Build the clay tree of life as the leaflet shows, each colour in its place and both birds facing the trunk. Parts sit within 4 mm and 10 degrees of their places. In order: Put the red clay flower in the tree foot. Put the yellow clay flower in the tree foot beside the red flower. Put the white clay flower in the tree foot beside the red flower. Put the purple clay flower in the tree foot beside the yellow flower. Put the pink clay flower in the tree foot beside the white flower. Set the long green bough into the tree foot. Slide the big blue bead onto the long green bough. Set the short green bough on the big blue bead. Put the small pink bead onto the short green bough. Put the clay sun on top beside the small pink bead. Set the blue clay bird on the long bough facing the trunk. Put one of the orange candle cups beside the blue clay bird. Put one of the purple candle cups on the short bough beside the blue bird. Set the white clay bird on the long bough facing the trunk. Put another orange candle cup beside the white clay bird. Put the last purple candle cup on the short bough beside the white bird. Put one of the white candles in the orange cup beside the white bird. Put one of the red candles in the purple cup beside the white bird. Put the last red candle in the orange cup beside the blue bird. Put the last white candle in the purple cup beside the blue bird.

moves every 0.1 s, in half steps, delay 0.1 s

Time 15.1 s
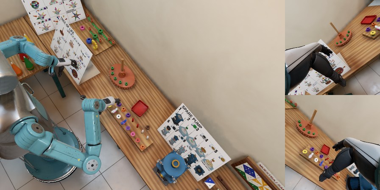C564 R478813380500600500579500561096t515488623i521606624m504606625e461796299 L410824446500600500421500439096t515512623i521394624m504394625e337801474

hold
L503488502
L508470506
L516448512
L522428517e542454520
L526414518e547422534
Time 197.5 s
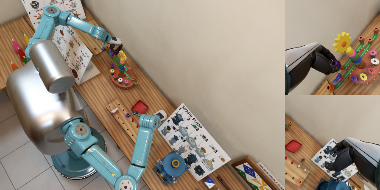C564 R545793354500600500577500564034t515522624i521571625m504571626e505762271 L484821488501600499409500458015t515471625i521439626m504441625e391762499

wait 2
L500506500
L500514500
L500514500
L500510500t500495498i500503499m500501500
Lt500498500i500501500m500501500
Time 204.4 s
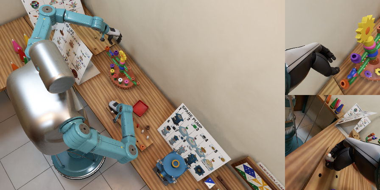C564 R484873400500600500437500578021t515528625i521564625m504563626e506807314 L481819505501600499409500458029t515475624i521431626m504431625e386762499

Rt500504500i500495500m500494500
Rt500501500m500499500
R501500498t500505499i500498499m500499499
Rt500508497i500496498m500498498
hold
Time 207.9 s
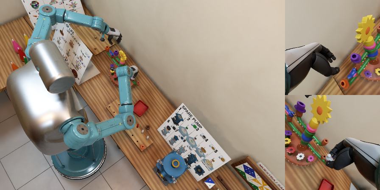C564 R512831447500600499569501573017t515529625i521561626m504561626e501799358 L481820505501600499409500458029t515475624i521431626m504431625e386762499

R515504526500524500500e494476532
R508520514501514498500e500484514
R504516505
R501506503
hold
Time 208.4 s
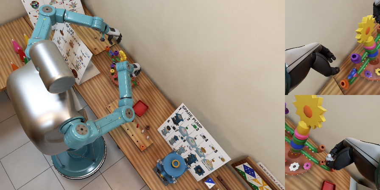C564 R515833451500600500577500564017t515529625i521561626m504561626e500795363 L481819505501600499409500458029t515475624i521431626m504431625e386762499

hold
hold
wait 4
R500506500500496500500
R501514503500494500500
R501518503500494500500
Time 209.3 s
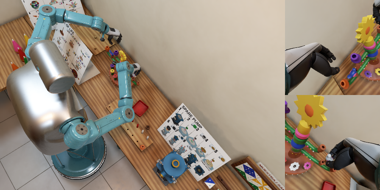C564 R515835452500600499575500566017t515529625i521561626m504561626e500796363 L481820505501600499409500458029t515475624i521431626m504431625e386762499

R501516503
hold
R500502500
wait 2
R500502500
R500506500
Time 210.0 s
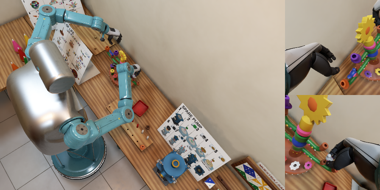C564 R515837452500600500574500567017t515529625i521561626m504561626e499796362 L481819505501600499409500458029t515475624i521431626m504431625e386762499

R500510500
R500508500t501508498i499495498m501496498
R500506500
hold
hold
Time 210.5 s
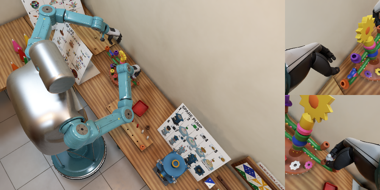C564 R515839452500600500574500567017t516529625i521561625m505560626e499797362 L481820505501600499409500458029t515475624i521431626m504431625e386762499

hold
R500506500
R500512500
R500514500
R500510500t500506499i500496499m500497499
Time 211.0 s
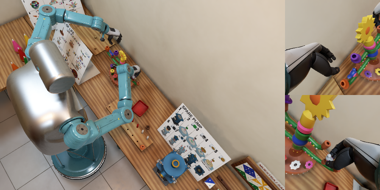C564 R515841452500600499574500567017t516529625i521561625m505560626e498798362 L481820505501600499409500458029t515475624i521431626m504431625e386762499

Rt500502500i500499500m500499500
Rt500499500i500501500m500501500
Rt500499500i500501500m500501500
Rt500498500i500502500m500502500
Rt500498500i500503500m500503500
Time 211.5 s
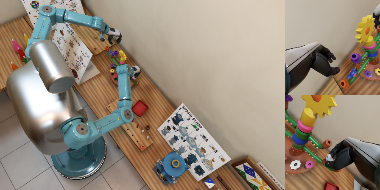C564 R515841452500600500574500567021t516527625i521562625m504562626e498798362 L481820505501600499409500458029t515475624i521431626m504431625e386762499

Rt500496500i500505500m500506500
Rt500498500m500506500
Rt500500499i500503500
hold
Rt500501500
Rm500500499
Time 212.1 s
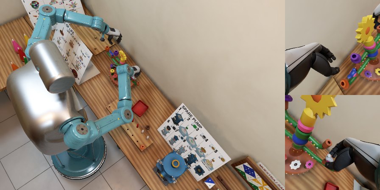C564 R515841452500600500574500567028t516525625i521568625m504568625e498798362 L481820505501600499409500458029t515475624i521431626m504431625e386762499

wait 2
R500480500
R499460497t500498500i500503500m500502500
R501448487t500497500i500504500m500503500
R505452470
R512478439t500498500e533504447
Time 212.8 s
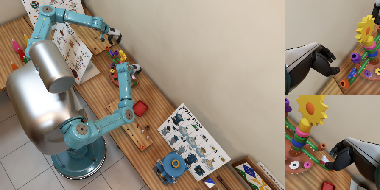C564 R515831447501600500574500567034t515523625i521572625m504571625e501796360 L481820505501600499409500458029t515475624i521431626m504431625e386762499

R514508412e533520420
R515524399e528530405
R517528397499502502500e521528402
R517530397e515522399
R517530397e509514398
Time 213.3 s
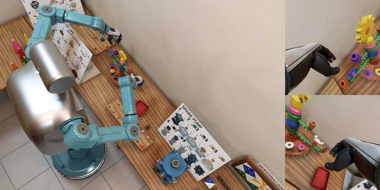C564 R520836423501600500575500566035t515522625i521572625m504571625e509802335 L481820505501600499409500458029t515475624i521431626m504431625e386762499

R515530399499502502500e503508396
R515528399
R515528399
R517528397
R517528397500502500500
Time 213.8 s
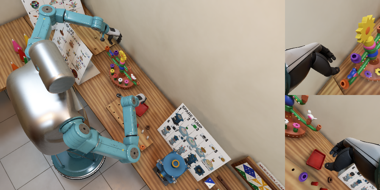C564 R525845393500600500576500565035t515522625i521572625m504571625e508802307 L481820505501600499409500458029t515475624i521431626m504431625e386762499

R517528400
R515528399
R515526399499502502500e482452407
R515526399e480444415
R517528400500502500500e476442421
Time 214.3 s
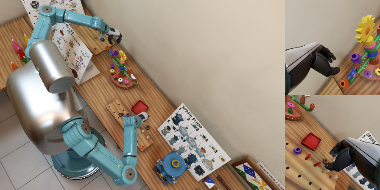C564 R529851369500600500577500564035t515522625i521572625m504571625e503792281 L481820505501600499409500458029t515475624i521431626m504431625e386762499

R518528398
R515528399
R515530403500502500500
R514534412
R511536441
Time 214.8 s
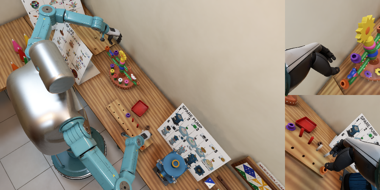C564 R533860341500600500577500563035t515522625i521572625m504571625e496776265 L481819505501600499409500458029t515475624i521431626m504431625e386762499

R505536473
R500524493
L500500500
R500500500
hold
hold
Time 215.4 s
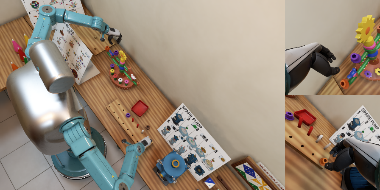C564 R534864339500600500577500563035t515522625i521572625m504571625e496777265 L481819505501600499409500458029t515475624i521431626m504431625e386762499

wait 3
R501512503
R500524504
R498532503499500502500
R499536502
R499534502
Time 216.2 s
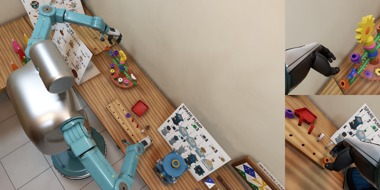C564 R534869340499600500577500563035t515522625i521572625m504571625e495782267 L481819505501600499409500458029t515475624i521431626m504431625e386762499

R500526500
R500514500
hold
hold
Rt500504500i500497500m500498500
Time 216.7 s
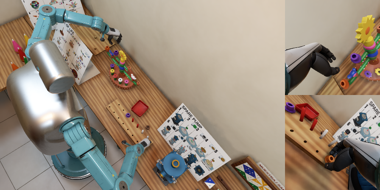C564 R533874340499600500577501563035t515522625i521572625m504571625e495785268 L481819505501600499409500458029t515475624i521431626m504431625e386762499

Rt500506500i500495500m500496500
Rt500506500i500495500m500496500
Rt500506500i500495500m500496500
Rt500505500i500495500m500496500
Rt500505500i500495500m500496500
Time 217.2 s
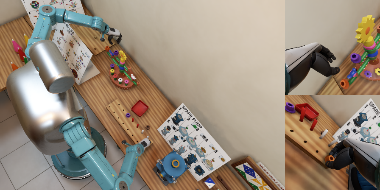C564 R533874340499600500577501563021t515530625i521565625m504566625e495785268 L481819505501600499409500458029t515475624i521431626m504431625e386762499

Rt500500499i500495500m500496500
Ri500499500m500496501
Rm500496500
Rm500495500
Rt500502499i500497499m500499499
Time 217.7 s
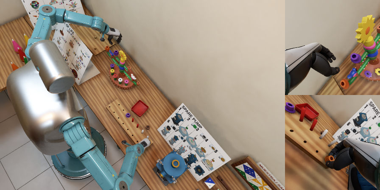C564 R533874340500600500577500563018t516528624i521563626m504560626e495785268 L481819505501600499409500458029t515475624i521431626m504431625e386762499

Rt500505499i500495499
Rt500506499
Rt500504500i500498500
hold
hold
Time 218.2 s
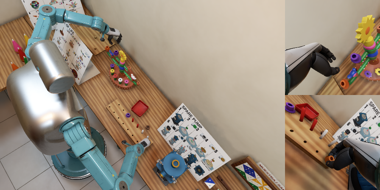C564 R533874340499600500577501563017t515529624i521561626m504562625e495785268 L481819505501600499409500458029t515475624i521431626m504431625e386762499

hold
R501480498
R502458501
R499442513
R497440528
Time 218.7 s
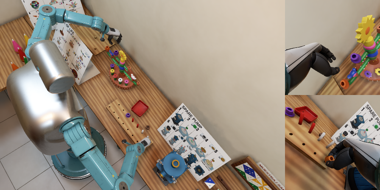C564 R533866341500600500577500563017t515529624i521561626m504562625e496780266 L481819505501600499409500458029t515475624i521431626m504431625e386762499

R495448558
R494456586
R493460599e528550553
R490462600e531550564
R489462601
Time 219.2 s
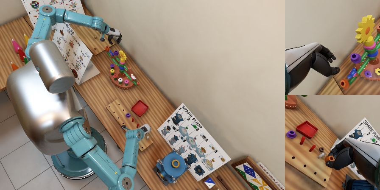C564 R531853365499600500577501563017t515530624i521561626m504562625e501789276 L481819505501600499409500458029t515475624i521431626m504431625e386762499

R490464600
R492464601
R492462601
R490462600
R490462600
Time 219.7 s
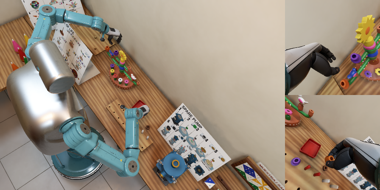C564 R529844390499600500577501563017t515530624i521561626m504562625e508800301 L481819505501600499409500458029t515475624i521431626m504431625e386762499

R490462600e520508604
R492462601e517498605
R492464601
R490462600
R490462600501498498500
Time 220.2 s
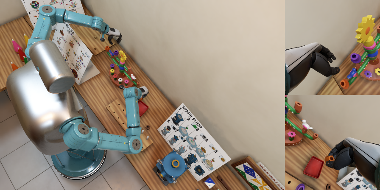C564 R526833419499600500577501563017t515530624i521561626m504562625e511800329 L481819505501600499409500458029t515475624i521431626m504431625e386762499

R491462598
R492466596t501505499i500496499m500498500
R491472591
R492496563
R496518533
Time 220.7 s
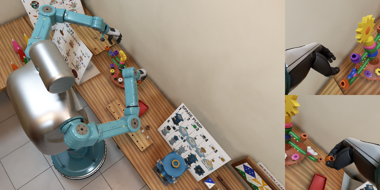C564 R523827440500600499577501564016t515530624i521561626m504561626e507794353 L481820506501600499409500458029t515475624i521431626m504431625e386762499

R501520510
hold
hold
hold
hold
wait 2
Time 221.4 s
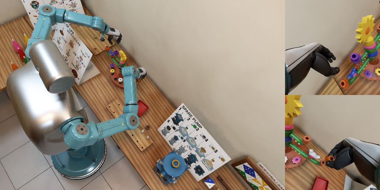C564 R523830441500600500577500564016t515530624i521561626m504561626e506795353 L481819505501600499409500458029t515475624i521431626m504431625e386762499

R500508500501500498500
R498516499e500502496
R498518499501500498500
R500518500
R500516500501500498500
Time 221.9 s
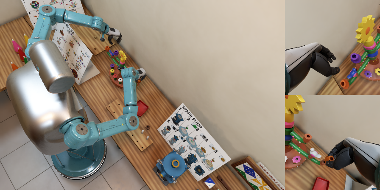C564 R523833441501600501577499564016t515530624i521561626m504561626e506796352 L481819505501600499409500458029t515475624i521431626m504431625e386762499

R499510502
R500510500
R500510500
hold
hold
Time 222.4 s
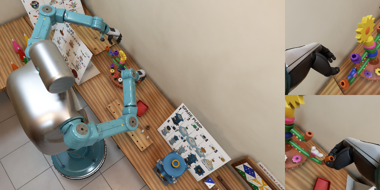C564 R523836441502600501577498564016t515530624i521561626m504561626e505797352 L481819505501600499409500458029t515475624i521431626m504431625e386762499

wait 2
R500508500
R500514500
R498514499
R500508500t500504499i500497499
R500504500t500501500i500499500m500499500
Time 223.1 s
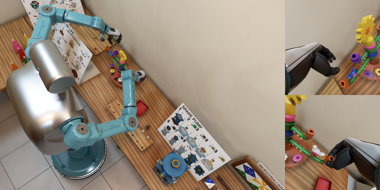C564 R523838441502600501577498564016t515530624i521561626m504561626e505798352 L481819505501600499409500458029t515475624i521431626m504431625e386762499

R500502500t500499500i500501500m500501500
Rt500499500i500502500m500502500
Rt500498500i500502500m500503500
Rt500497500i500503500m500503500
Rt500495500i500507500m500507500
Rt500497500m500505500
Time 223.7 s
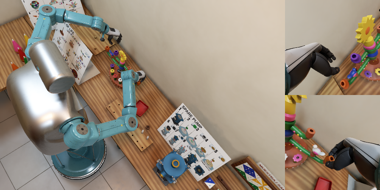C564 R523839441502600501577498564027t515525625i522567626m504567626e505799352 L481819505501600499409500458029t515475624i521431626m504431625e386762499

Rt500499500
hold
hold
hold
R500478500i500499500
R499458497t500499500i500501500m500501500
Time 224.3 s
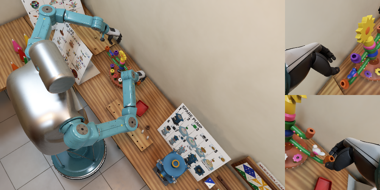C564 R523835441502600501577498564030t515524625i522569626m504569626e505798352 L481819505501600499409500458029t515475624i521431626m504431625e386762499

R495452485500502500500t500497500i500503500m500503500
R489462468501504498500
R484496443501506498500
R476532421501506498500e506532429
R472548412502506497500e502536417
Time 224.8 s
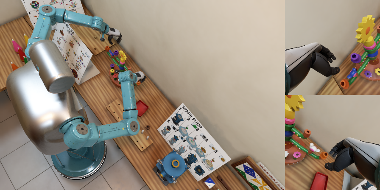C564 R519834428504600503579495561035t515522625i522572626m504572626e508800342 L481820505501600499409500458029t515475624i521431626m504431625e386762499

R470552411502508497500
R470554411502508497500
R472552412502508497500
R472554412502508497500
R474558416502508497500
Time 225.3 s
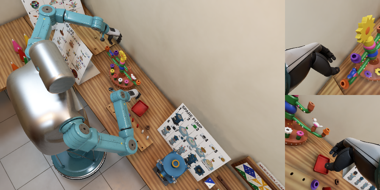C564 R512848404508600505583491554035t515522625i522572626m504572626e504809318 L481819505501600499409500458029t515475624i521431626m504431625e386762499

R478568432e477512434
R485574453500504500500e477510453
R492566474e481512474
R497548489e485510491
R499526497e494506499
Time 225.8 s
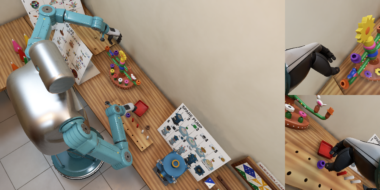C564 R509864395508600505585490552035t515522625i522572626m504572626e499813307 L481819505501600499409500458029t515475624i521431626m504431625e386762499

R497508501501500498500
R500500500
hold
hold
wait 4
R499512502
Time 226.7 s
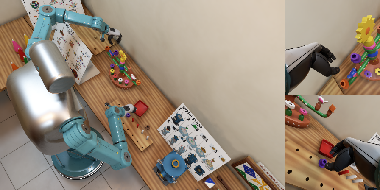C564 R509864395509599506585489552035t515522625i522572626m504572626e498813307 L481819505501600499409500458029t515475624i521431626m504431625e386762499

R499524502
R499534502
R499536502
R497534501
R497526501
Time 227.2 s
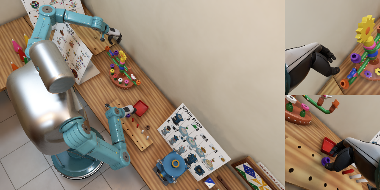C564 R509872395509599506585489552035t515522625i522572626m504572626e496815308 L481819505501600499409500458029t515475624i521431626m504431625e386762499

hold
R500504500
hold
Rt500507500i499494500m500494500
hold
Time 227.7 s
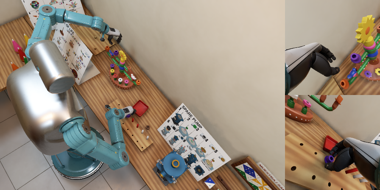C564 R509874395509599506585489552033t515523625i521571626m504571626e495816308 L481819505501600499409500458029t515475624i521431626m504431625e386762499

Ri500493500m500494500
Rt500506499i500493499m500493499
Rt500505500i500493500m500494500
Ri500494500m500494500
Rt500500499i500499500m500499500
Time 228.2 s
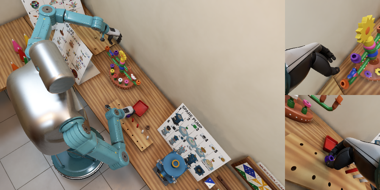C564 R509874395509599506585489552017t515530625i521562626m504562626e495816308 L481819505501600499409500458029t515475624i521431626m504431625e386762499

Rt501504498i500498498m500499498
Rt501505498
Rt501507499i500496499m500497499
Rt500506499
hold
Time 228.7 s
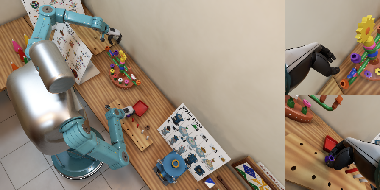C564 R509874395509599506585489552016t515530624i521561625m504561625e495816308 L481819505501600499409500458029t515475624i521431626m504431625e386762499

hold
R500480500
R501458503e516486501
R501442510499498502500
R499434521
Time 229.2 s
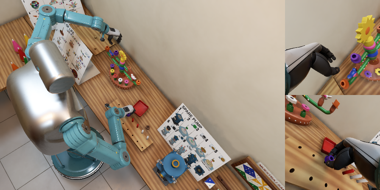C564 R509866396509599506584490553016t515530624i521561626m504561626e498814308 L481819505501600499409500458029t515475624i521431626m504431625e386762499

R499432544500494500500
R498432567500492500500
R499434582498490499500
R498434583498490499500e520482585
R498432583500490500500
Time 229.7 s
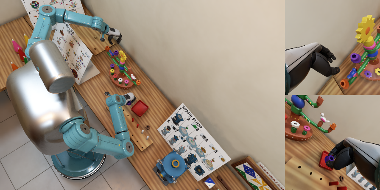C564 R508847415509599505580490559016t515530624i521561626m504561626e502811325 L481819505501600499409500458029t515475624i521431626m504431625e386762499

R499432582502490501500
R499434582502490501500
R498434583500490500500
R498434583500490500500
R499434582501490498500e502454577
